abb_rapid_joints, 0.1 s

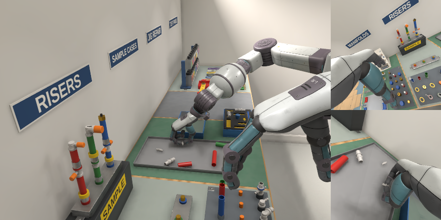R joints 118 63 -114 105 52 -46 61, 758 -354 15, -1 -1 -100, 100 0 -1, 0, tips 24 44 133, 27 72 135, 9 54 84. L joints 89 70 -19 119 78 -106 35, 584 418 445, 0 0 -100, -100 0 0, 119, tips 22 14 152, 30 -130 154, 6 -130 154. Torso joints 457. Base. Camera 722 761 714, 9 -91 -41, -100 -7 -6
T_ROB_R: MoveAbsJ [118.3,63.0,-113.7,104.5,51.7,-45.8,60.8], vmax, fine, tool0;
T_ROB_R: g_MoveTo 0.0;
T_ROB_R: Set_thumb [24.1,43.6,132.6];
T_ROB_R: Set_index [27.2,71.6,135.1];
T_ROB_R: Set_middle [8.7,53.7,83.6];
T_ROB_L: MoveAbsJ [89.4,69.5,-19.5,118.5,77.8,-106.0,35.1], vmax, fine, tool0;
T_ROB_L: g_MoveTo 119.0;
T_ROB_L: Set_thumb [21.5,13.7,151.9];
T_ROB_L: Set_index [29.9,-129.7,153.6];
T_ROB_L: Set_middle [5.8,-130.2,154.5];
Set_torso [457.2];
Set_base [0.0,0.0,0.0];

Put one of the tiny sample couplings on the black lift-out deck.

T_ROB_R: MoveAbsJ [121.2,63.6,-114.1,105.7,53.6,-47.9,60.6], vmax, fine, tool0;
T_ROB_R: Set_thumb [24.6,45.7,131.7];
T_ROB_R: Set_index [28.0,68.9,134.0];
T_ROB_R: Set_middle [8.7,54.6,81.2];
T_ROB_L: MoveAbsJ [89.5,69.5,-19.5,118.5,77.8,-106.1,35.1], vmax, fine, tool0;
Set_base [-0.1,-0.1,0.0];
